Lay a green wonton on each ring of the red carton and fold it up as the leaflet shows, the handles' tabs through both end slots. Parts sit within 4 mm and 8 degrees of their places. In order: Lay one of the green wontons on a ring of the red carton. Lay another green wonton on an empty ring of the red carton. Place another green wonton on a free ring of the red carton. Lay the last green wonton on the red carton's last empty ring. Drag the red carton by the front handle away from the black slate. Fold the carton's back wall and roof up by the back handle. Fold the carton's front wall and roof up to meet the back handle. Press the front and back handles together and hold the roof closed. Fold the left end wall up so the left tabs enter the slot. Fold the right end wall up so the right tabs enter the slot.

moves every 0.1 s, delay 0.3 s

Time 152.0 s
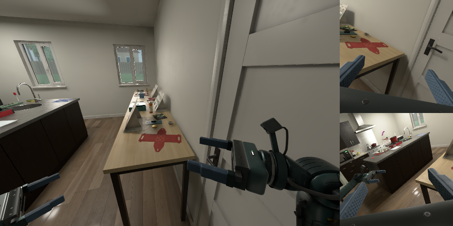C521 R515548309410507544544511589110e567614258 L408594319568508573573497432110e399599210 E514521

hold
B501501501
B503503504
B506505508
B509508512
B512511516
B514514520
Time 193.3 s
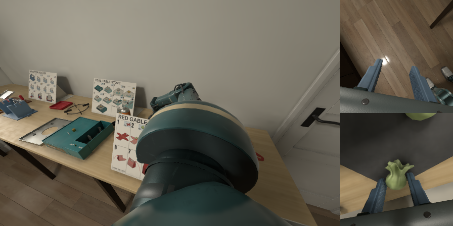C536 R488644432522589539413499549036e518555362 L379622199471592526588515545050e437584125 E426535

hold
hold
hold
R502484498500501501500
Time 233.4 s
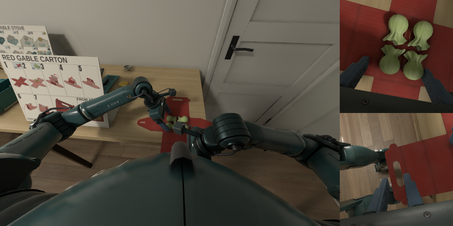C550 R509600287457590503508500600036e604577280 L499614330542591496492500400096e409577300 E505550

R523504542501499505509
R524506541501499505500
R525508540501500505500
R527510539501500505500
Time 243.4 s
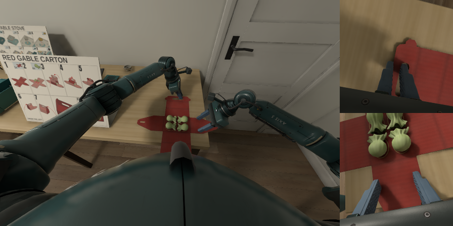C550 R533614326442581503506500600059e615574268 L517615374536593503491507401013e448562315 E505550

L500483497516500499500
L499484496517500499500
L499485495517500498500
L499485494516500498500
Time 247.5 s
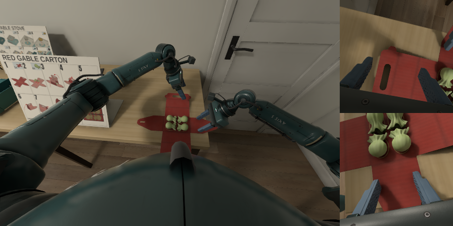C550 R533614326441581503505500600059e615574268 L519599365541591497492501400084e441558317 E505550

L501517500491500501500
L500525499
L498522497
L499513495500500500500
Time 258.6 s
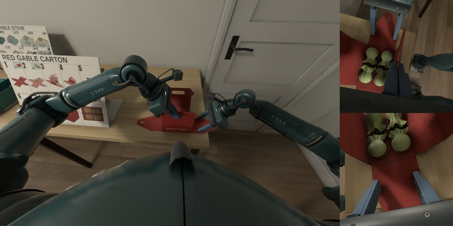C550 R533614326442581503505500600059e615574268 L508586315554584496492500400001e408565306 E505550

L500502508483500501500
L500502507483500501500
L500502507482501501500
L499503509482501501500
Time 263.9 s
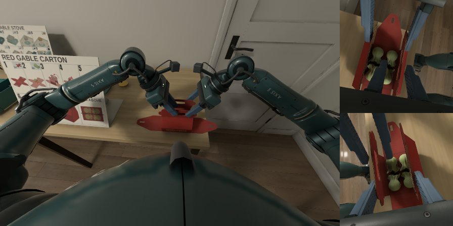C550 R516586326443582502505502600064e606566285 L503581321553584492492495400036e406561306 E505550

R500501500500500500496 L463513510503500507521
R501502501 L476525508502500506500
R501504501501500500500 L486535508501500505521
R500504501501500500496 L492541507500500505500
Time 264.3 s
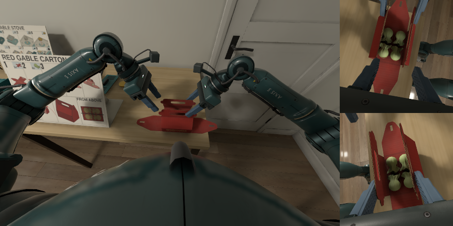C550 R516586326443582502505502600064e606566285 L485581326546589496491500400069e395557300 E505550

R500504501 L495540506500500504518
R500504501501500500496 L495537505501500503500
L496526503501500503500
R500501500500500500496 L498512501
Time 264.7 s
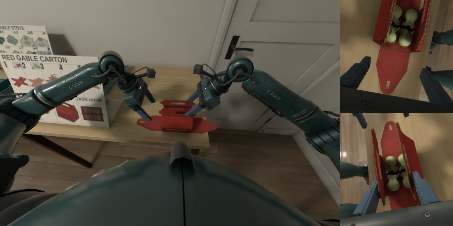C550 R516587327443582502505501600056e606567284 L481597329539592496491500400099e394562297 E505550

R500502500
R500505500500500500496
R500505500
R500503500500500500496
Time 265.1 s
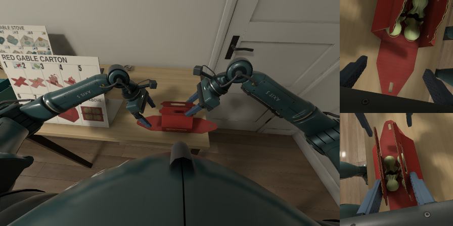C550 R516588327443582503505500600048e606568284 L479604330537593497491500400102e394564296 E505550

hold
R500500500500500500496
hold
R500500500500500500496
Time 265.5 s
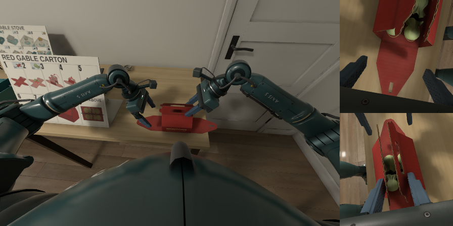C550 R516590327443582503505500600041e606568283 L479604330537593497491500400102e394564296 E505550

hold
R500500500500500500496
hold
R500500500500500500496
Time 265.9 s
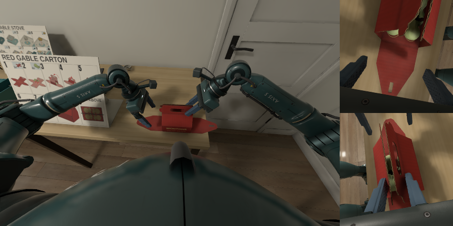C550 R516590327443582503505500600033e606568283 L479604330537593497491500400102e394564296 E505550

hold
R500500500500500500496
hold
R500499500500500500496
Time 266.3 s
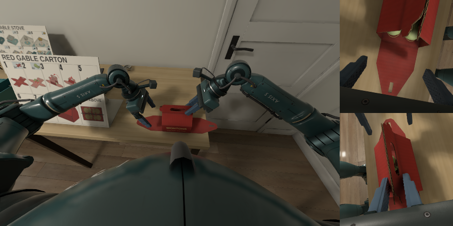C550 R516590327443582503505500600025e606568283 L479604330537593497491500400102e394564296 E505550

hold
R500500500500500500496
R500500500
R500500500500500500497
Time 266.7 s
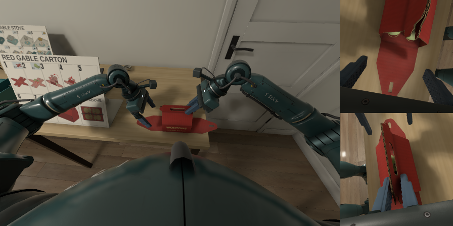C550 R516590327443582503505500600017e606568283 L479604330537593497491500400102e394564296 E505550

hold
hold
hold
hold
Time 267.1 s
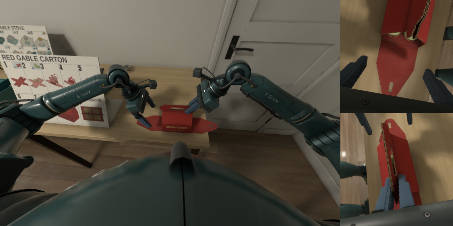C550 R516590327443582503505500600010e606568283 L479604330537593497491500400102e394564296 E505550

R500502500
R500507500500500500504
R500509500500500500497
R500506500500500500497
R500502500500500499497
hold
R500501500500500500497
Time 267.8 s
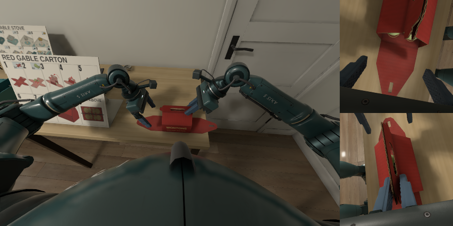C550 R516592327442582503505500600007e606569283 L479604330537593497491500400102e394564296 E505550

hold
hold
hold
hold
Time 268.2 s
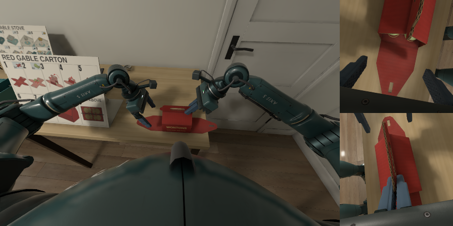C550 R516592327443582503505500600004e606569283 L479604330537593497491500400102e394564296 E505550

R500501500500500500506
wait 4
R500502499 L504514499500499500500
R500503498 L506528498499499499500
L505529498499499499500
L502522499
L501512500
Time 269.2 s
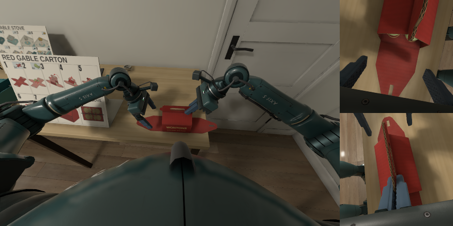C550 R516592327443582503505500600003e606569283 L481610329537593497492500400102e395567295 E505550

hold
hold
L500501500501500500497
hold
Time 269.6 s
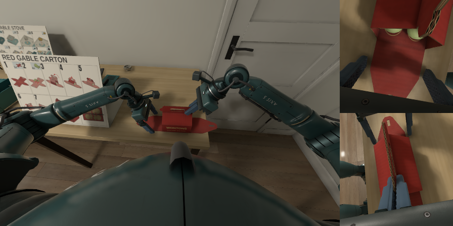C550 R516592327443582503505500600003e607569283 L481616329538593496492499400102e395569294 E505550

L500502501501500500497
hold
L500502502500499500497
hold
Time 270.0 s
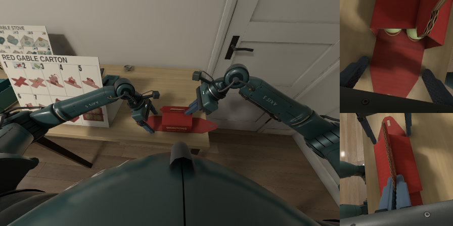C550 R516592327443582503505500600003e607569283 L481616328538593496492499400097e395569294 E505550

L500501502501500500497
hold
L500501501501500500497
hold
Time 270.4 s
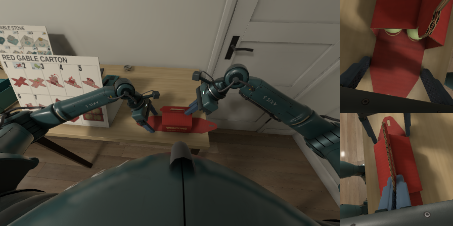C550 R516592327443582503505500600003e607569283 L481616329538593496492499400091e395569294 E505550

L500500501501500500497
L502491501
L504481501
L509476500
L513478499
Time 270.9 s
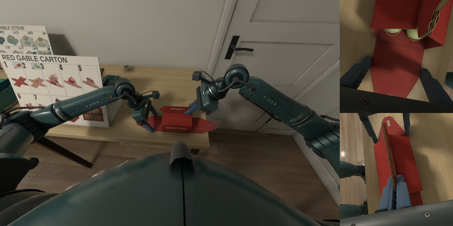C550 R516592327443582503505500600003e607569282 L482614328538593496492499400089e395569294 E505550

L517482499
L517486499500500500511
L511492499
hold
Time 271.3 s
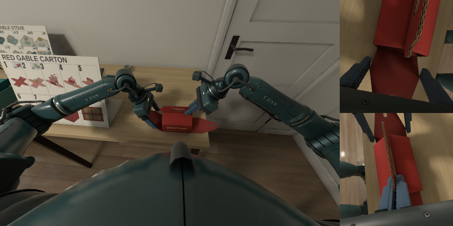C550 R516592327443582503506500600003e607569282 L487605328537593497492500400090e399567299 E505550

hold
hold
hold
L482503501500500502496
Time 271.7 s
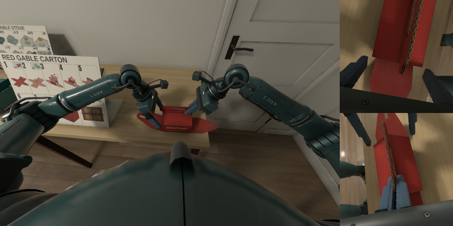C550 R516592327443582503505500600003e607569283 L490603328537593497492500400101e401566301 E505550

L464505503500500504500
L459505503501500505496
L463505503501500505500
L465503503500500504496
L466502502
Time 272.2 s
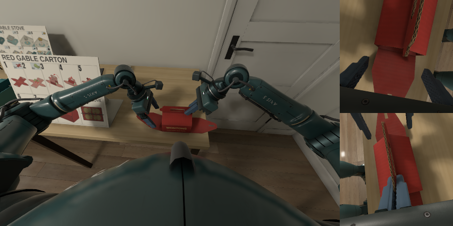C550 R516592327443582503505500600003e607569283 L480605329534594497492500400093e394564296 E505550

L468501502500500501496
L472500502
L483500502500500500496
hold
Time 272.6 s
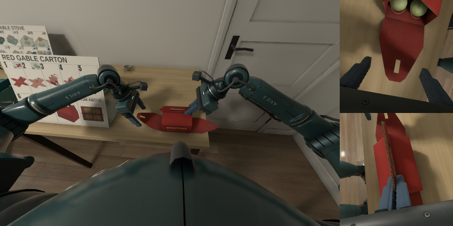C550 R516592327443582503505500600003e607569283 L464606330530595498492500400085e385561288 E505550

L500500500500500500496
hold
L500500500500500501496
hold
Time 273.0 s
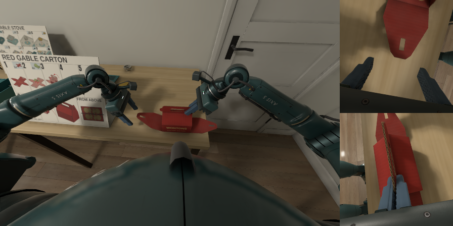C550 R516592327443582503505500600003e607569283 L458606330530595498492500400077e383559286 E505550

L500500500500500500496
hold
L500500500500500500496
hold
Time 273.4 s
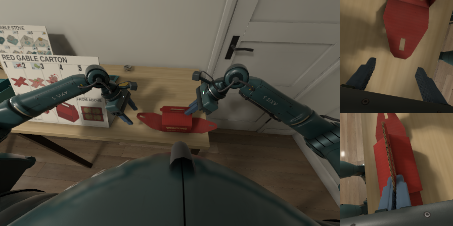C550 R516592327443582503505500600003e607569283 L458606330529596498492500400069e383559286 E505550

L500500500500500500496
hold
L500501500500500500496
hold
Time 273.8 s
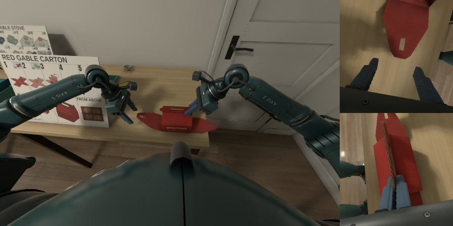C550 R516592327443582503505500600003e607569283 L458606330529596498492500400061e383559286 E505550

L500500501500500500496
hold
L501500500500500500496
hold
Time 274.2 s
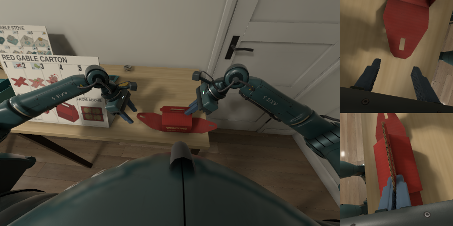C550 R516592327443582503505500600003e607569283 L458606330529596498492500400053e383559286 E505550

L500500500500500500496
hold
L500500500500500500496
hold
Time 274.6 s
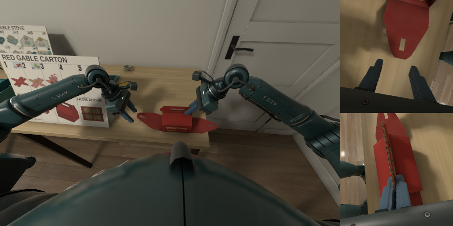C550 R516592327443582503505500600003e607569283 L458606331529596498492500400045e383559286 E505550

L500500500500500500496
hold
L500500500500500500496
hold
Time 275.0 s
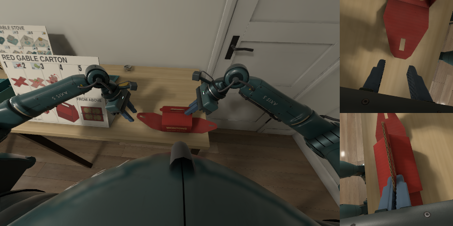C550 R516592327443582503505500600003e607569283 L458606330529596498492500400037e383559286 E505550

L500500500500500500496
hold
L500500500500500500496
hold
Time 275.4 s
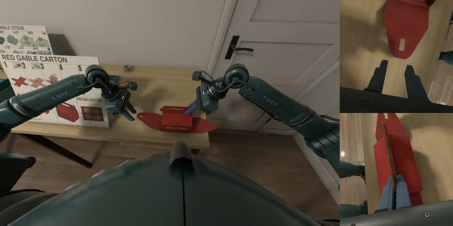C550 R516592327443582503505500600003e607569283 L458606330529596498492500400029e383559286 E505550

L500500500500500500496
hold
L500500500500500500496
hold
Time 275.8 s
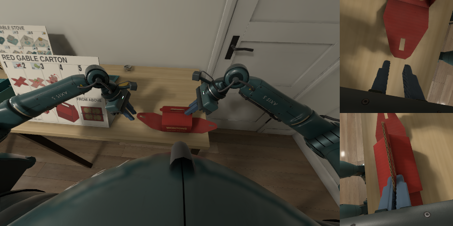C550 R516592327443582503505500600003e607569283 L458606330529596498492500400021e383559286 E505550

hold
L502499500
L514493500499500498500
L527485499499500496500
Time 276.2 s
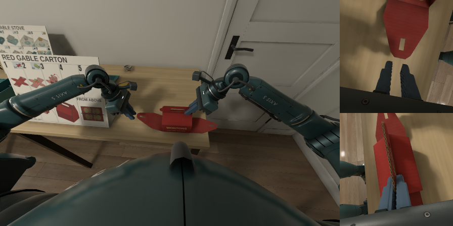C550 R516592327443582503505500600003e607569283 L458606330529596498492500400017e383559286 E505550

L535478498500500493500
L539476496500500490500
L540480497499500492500
L539486497499500496500
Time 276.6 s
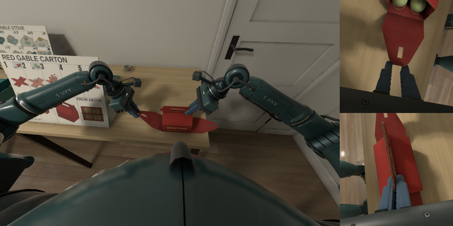C550 R516592327443582503505500600003e607569282 L468600330535594497492500400017e387560290 E505550

L533492498
L525497499500500499500
L518497499
L513498499
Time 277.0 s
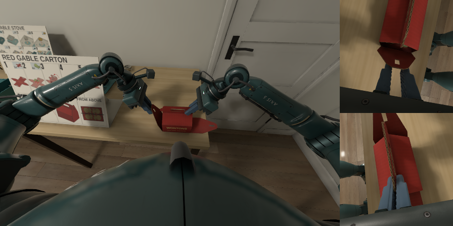C550 R516592327443582503505500600003e607569282 L484593328542591497492500400017e396562298 E505550

L507500500
hold
hold
L496500500e496496498
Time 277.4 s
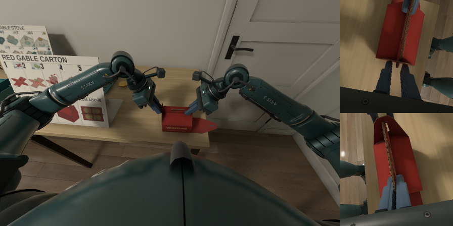C550 R516593327443582503505500600003e607569282 L490592328542591497492500400017e400562302 E505550

L492497500
L492483500
L500469500500500499503
L522473499500500494500
L542487497499500490500
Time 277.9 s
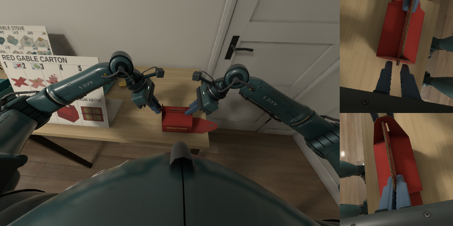C550 R516593327443582503505500600003e607569282 L488591328542591497492500400017e398560301 E505550

L544505497499500491500
L536520498499500494496
L523527498
L512526499
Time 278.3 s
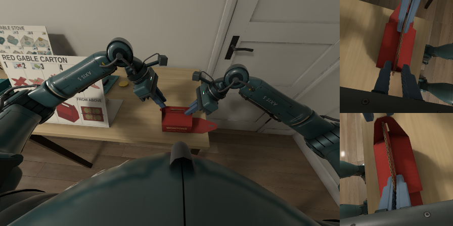C550 R516593327443582503505500600003e607569282 L500582327551586496492500400020e406561306 E505550

L505516500
hold
hold
L499500500500500499496
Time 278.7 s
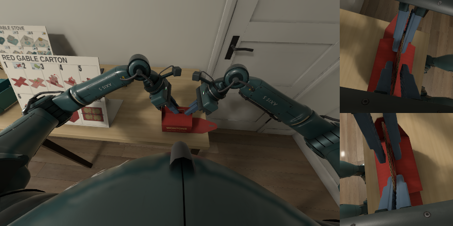C550 R516593327443582503505500600003e607569282 L508593326554584495492499400016e410567306 E505550

hold
L500500500500500500497
hold
L500500501500500500497
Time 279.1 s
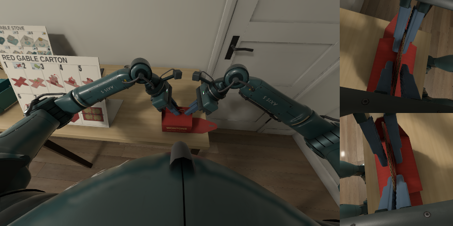C550 R516593327443582503505500600003e607569282 L508593326555584495492500400012e410567305 E505550

hold
R500501500500500500515 L500500500
L500500500500500500500
hold
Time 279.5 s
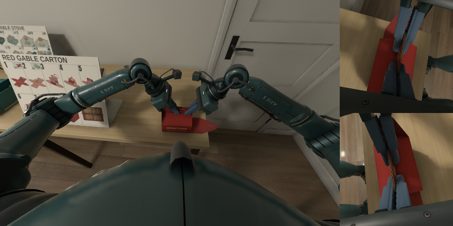C550 R516593327443582503505500600003e607569282 L508593327555584496492500400003e410567305 E505550

hold
R502498500500500500510
R510491500
R519485499500500499517
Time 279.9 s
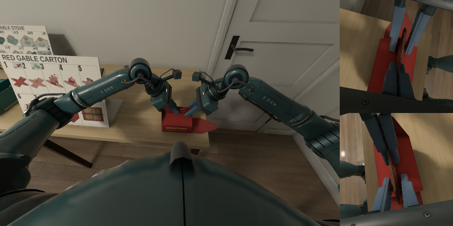C550 R516593326443582503505500600018e607569282 L508593327555584496492500400003e410567305 E505550

R520489499500500497500
R516498500499500495522
R513504500499499494500
R511508500500499494521
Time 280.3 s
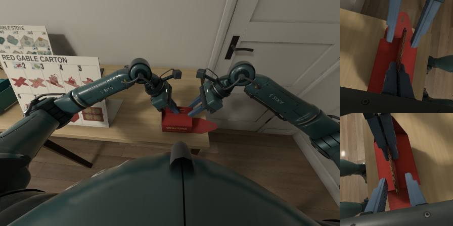C550 R522589326444583503506500600042e610566280 L508593327555584496492500400003e410567305 E505550

R510510500500500493500
R511511500499500493521
R512514500499500494500
R513518500500500494519
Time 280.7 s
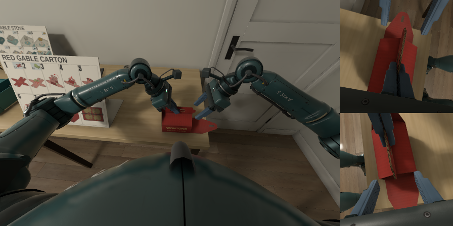C550 R527591326451587502505500600072e611565280 L508593327555584496492500400003e410567305 E505550

R514522499500500495500
R514522499500500496500
R509514500500500497500
hold
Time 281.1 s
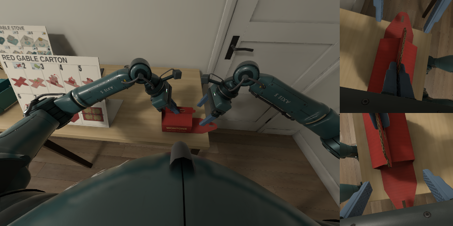C550 R533598326460592502505500600102e612565278 L508593327555584496492500400003e410567305 E505550

R500500500
R500500500
R500503500
R497515499
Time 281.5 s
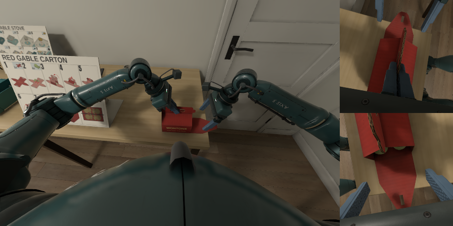C550 R536603326463593502505500600102e613566277 L508593327555584496492500400003e410567305 E505550

R494527498500500501500
R495528499
R498522500
R499512500
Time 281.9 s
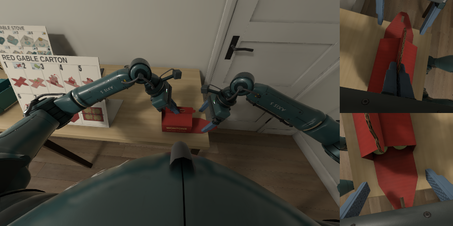C550 R534609326462593502505500600102e613569276 L508593327555584496492500400003e410567305 E505550

hold
hold
R500502500500500500497
hold
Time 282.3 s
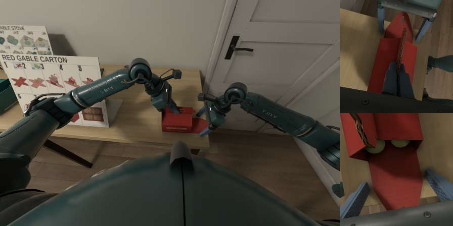C550 R534615326462592501505500600102e612571276 L508593327555584496492500400003e410567305 E505550

R500502500500500500497
hold
R500502500500500499497
hold
R500502500500500500497
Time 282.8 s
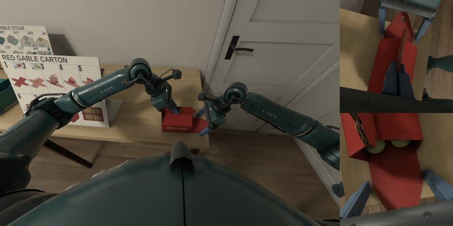C550 R534615326462592501505500600097e612571275 L508593327555584496492500400003e410567305 E505550

hold
R500502500500500500497
hold
R500502500500500500497
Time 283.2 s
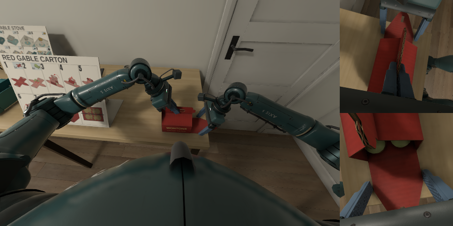C550 R534615326462593501505500600091e612571276 L508593327555584496492500400003e410567305 E505550

hold
R499496500
R497486500
R493478500
R489477500
